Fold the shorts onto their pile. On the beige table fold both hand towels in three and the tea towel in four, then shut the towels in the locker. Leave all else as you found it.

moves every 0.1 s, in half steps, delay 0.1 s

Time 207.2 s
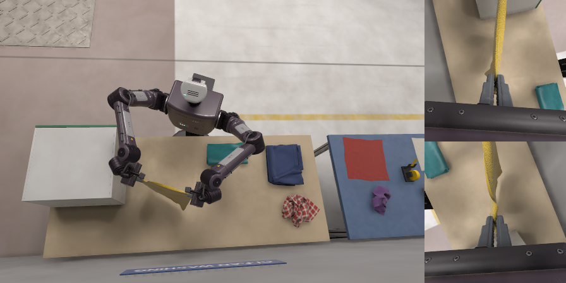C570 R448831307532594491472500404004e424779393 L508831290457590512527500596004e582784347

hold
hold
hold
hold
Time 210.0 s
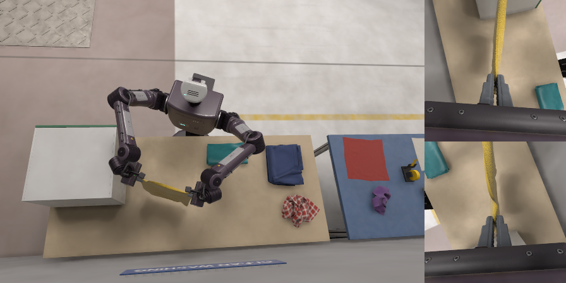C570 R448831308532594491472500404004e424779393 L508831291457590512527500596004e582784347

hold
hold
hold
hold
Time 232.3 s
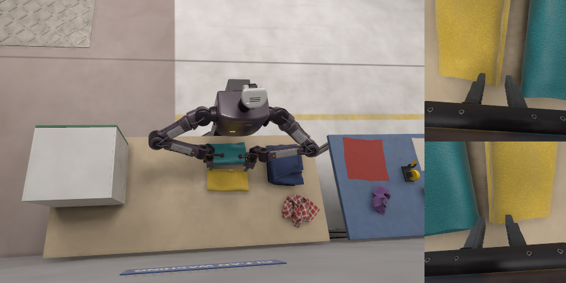C570 R547950355516595473502472404033e459862372 L608950355487595473497527596033e693867370

R498444496521504506500e529486441 L502444496520496496500e473474448
R497446492515508509509e533486441 L503446492513490493509e464460439
R495446486511510509500e532472439 L506446483509486489500e464442437
R496446482509510509510e531452441 L510444477509486489510e468428443
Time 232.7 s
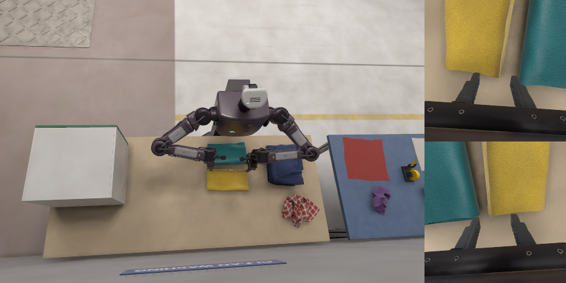C570 R546938353512598485499485401051e464859362 L609938353490598484493515599051e688861361

R494444476507510509500e529438447 L511444471509486489500e476418456
R493444471507510509510e524430458 L513444465509486491510e479414470
R493444465509510509500e517426468 L516444456509486491500e486418479
R490444459509510509509 L519444450509486491509
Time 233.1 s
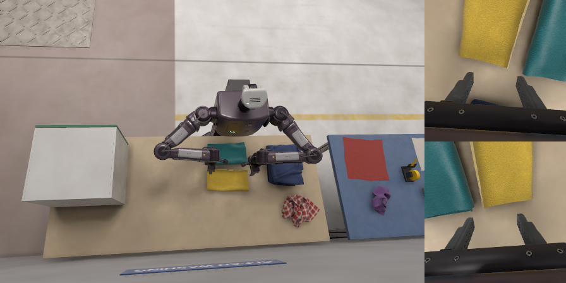C570 R544926347504599490492490401071e470847351 L611926345499600490483509598071e683844351

R488442453509510507500e513426489 L523444444509484491500e482410496
R487442449507510507510e515414493 L524444437509484491510e476392498
R485440443507508507500e520416494 L525440429507486489500e474400504
R482442441509508509509e524420498 L525440429509486491509e464412503
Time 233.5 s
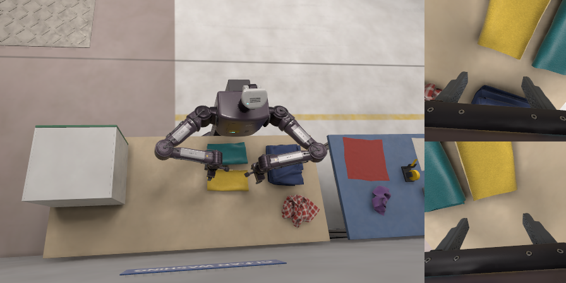C570 R541914336498600496485495401090e473830348 L617914332507600498472504596090e680825350

R484440437507510509500e530418499 L529440423509486491500e456414504
R484444439507510507500e534424503 L529444425507486491500e450426505
R490464461e524452502 L520464454e464456501
R497488488500502502500 L507486487
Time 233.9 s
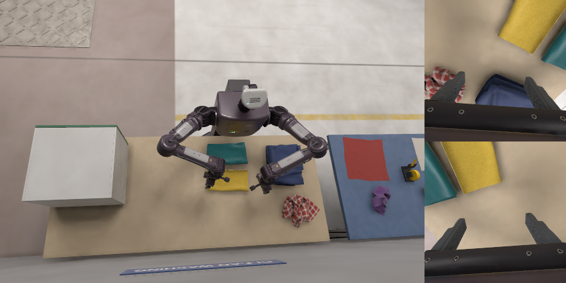C570 R538902322492600502479500402099e478813349 L623902315513599505462500592099e671806351

L500498502
hold
hold
hold
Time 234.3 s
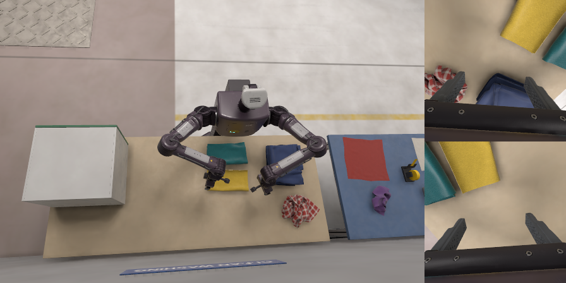C570 R538901322491600502478500402099e479810349 L623901315513599505462500593099e670804352

R500498502
L500500502
hold
hold
hold
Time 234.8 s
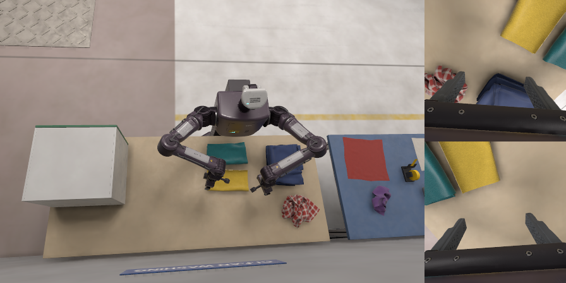C570 R538901322491600502478500402099e479810349 L623901315513599505462500593099e670805352

B500506503
B501515507
B502525511
B502535515
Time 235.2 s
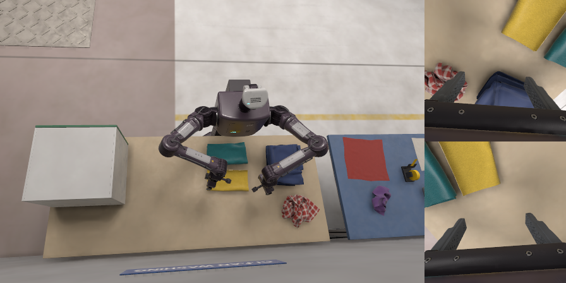C570 R542901321492600502480500402099e483810348 L627901315513599505461501592099e674805352

B502544519
B502551523
B502556525
B502560526
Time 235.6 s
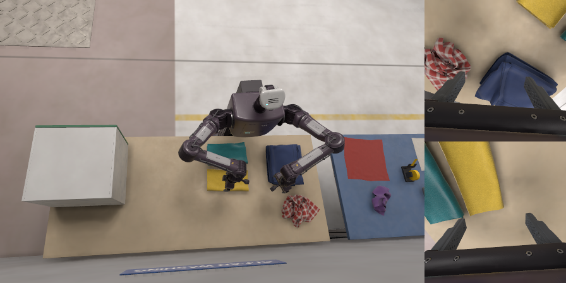C570 R570901320491600501486500401099e506810343 L655902319512599506455500589099e696805358

B502561527
B502560527
B503558526
B503554524
